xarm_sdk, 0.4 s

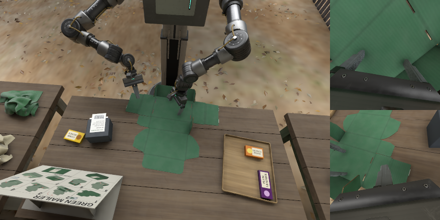R 504 -181 893, 60 30 -75, 44 -90 0, 0. L 501 41 816, 11 -19 -98, -86 -51 0, 109. Base. Camera 1091 24 1690, -54 -4 -84, -9 100 1
right.set_servo_cartesian([504.3, -181.2, 892.9, -179.8, -41.8, 26.1])
right.set_gripper_position(0)
left.set_servo_cartesian([501.0, 41.4, 816.5, -179.9, -12.5, -59.2])
left.set_gripper_position(846)
base.move(0.0, 0.0, 0.0)

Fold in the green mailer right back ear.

right.set_servo_cartesian([598.1, -206.3, 845.7, -188.7, -43.5, 32.0])
left.set_servo_cartesian([499.3, 42.0, 802.6, -179.7, -12.2, -59.6])
left.set_gripper_position(847)
base.move(-0.1, 0.0, 0.0)
